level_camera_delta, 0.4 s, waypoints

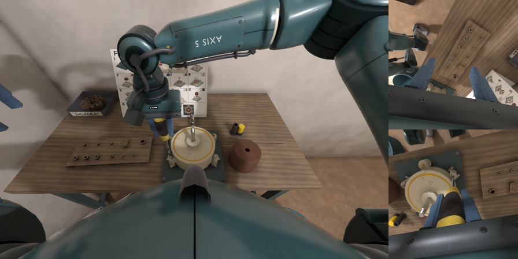R -86 299 243, 1 100 -3, -100 1 -5, 29. L -389 194 206, 0 100 1, -33 -1 94, 62. Base. Head 0 50. Camera 493, 0 77 64, 100 0 0

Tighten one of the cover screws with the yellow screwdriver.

R498499499499391500471 L500500500 B500500500
